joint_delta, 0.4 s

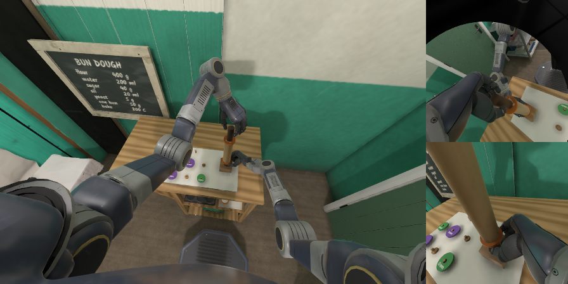R joints 2 21 -9 42 75 -44 -36, 529 -12 74, -14 73 -67, 98 18 0, 11, tips 16 30 124, 16 65 125, 6 45 62, -10 43 56, -22 42 51. L joints -12 61 -6 48 45 -115 -92, 524 -4 356, 0 0 -100, 54 84 0, 34, tips 16 -22 124, 22 -71 126, 3 -71 125, -12 -70 122, -28 -72 110. Torso joints 769. Base. Head 8 54. Camera 108 10 841, 58 8 -81, 14 -99 0

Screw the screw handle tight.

R501499500502499499501489t503536483i507463480m500499501r500499500l500500500 L499498500504500500502507t499506501i500492501m501495501r500502498l500499500 B500500500
